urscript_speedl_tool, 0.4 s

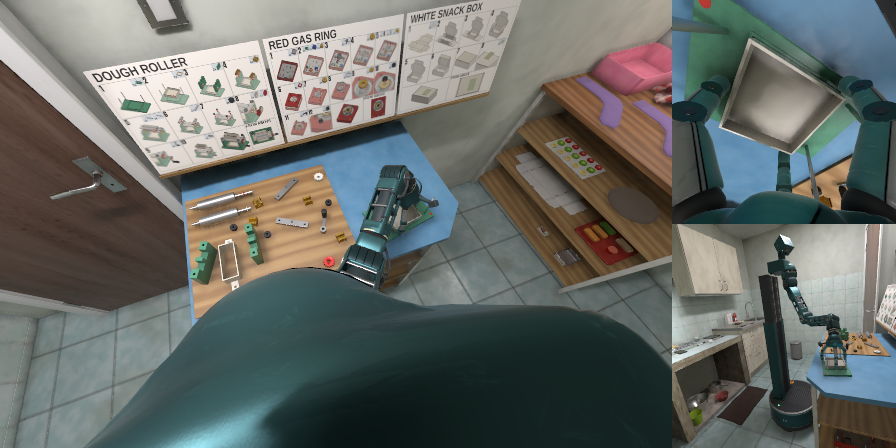R 217 745 450, 1 100 0, -87 1 -50, 136, tips 0 -76 154, 66 38 153, -66 38 153. Base. Camera 781, 0 88 47, 100 0 0

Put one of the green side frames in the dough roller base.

speedl(in_tool([0.000, 0.000, -0.017, 0.00, 0.00, 0.00]), a=5)
rq_move(17)
set_thumb([0.000, 0.000, 0.000])
set_index([0.000, 0.000, 0.000])
set_middle([0.003, -0.001, 0.000])
set_base([0.000, 0.000, 0.000])
